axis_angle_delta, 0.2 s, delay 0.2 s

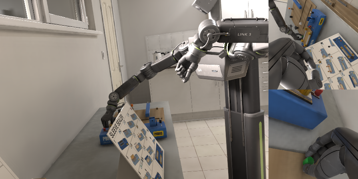R 561 -434 23, 0 0 -100, 87 50 0, 10, tips 13 28 104, 20 51 105, 5 49 105, -8 34 54, -18 33 49. L 471 268 368, 57 -2 -82, 34 92 21, 0, tips 15 -31 91, 16 -48 92, 6 -37 62, -8 -34 56, -18 -33 50. Base. Camera 1009 1031 535, -40 -90 -18, -90 42 -13

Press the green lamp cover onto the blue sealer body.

right position: 0.0 0.1 5.3; gripper: 0.0; thumb: 0.0 0.4 -0.1; index: 0.0 -0.2 -0.1; middle: 0.0 -0.2 0.0; ring: 0.0 0.0 -0.3; little: 0.1 0.0 -0.3
left position: 0.0 0.0 0.0; thumb: 0.0 0.0 0.0; index: 0.0 0.0 0.0; middle: 0.0 0.0 0.0; ring: 0.0 0.0 0.0; little: 0.0 0.0 0.0
base: 0.0 0.0 0.0
